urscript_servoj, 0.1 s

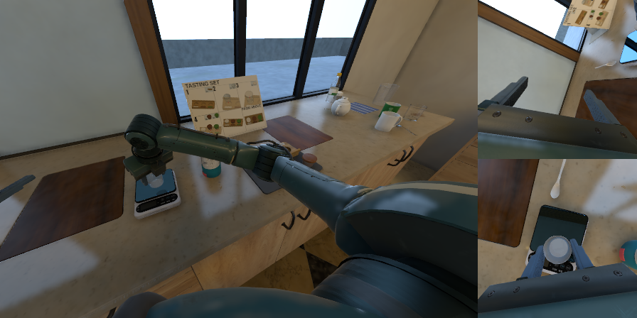R joints 70 10 -64 85 50 -91 39, 557 19 90, 40 15 -91, 41 -91 2, 49. L joints 95 78 -99 113 -18 -4 28, 569 266 247, 86 -51 -6, -15 -14 -98, 110. Torso joints 357. Base. Camera 105 -42 447, 69 -38 -62, -48 -88 0
servoj([1.2269, 0.1782, -1.1141, 1.4818, 0.8702, -1.5884, 0.6773]) # right
rq_move(142) # right
servoj([1.6519, 1.3569, -1.7350, 1.9707, -0.3081, -0.0780, 0.4971]) # left
rq_move(0) # left
set_torso([0.357])
set_base([0.000, 0.000, 0.0000])

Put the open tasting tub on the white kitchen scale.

servoj([1.2412, 0.0894, -1.1301, 1.3690, 0.8386, -1.5648, 0.6925]) # right
rq_move(156) # right
servoj([1.8581, 1.3388, -1.9595, 2.0380, 0.0164, -0.2651, 0.5494]) # left
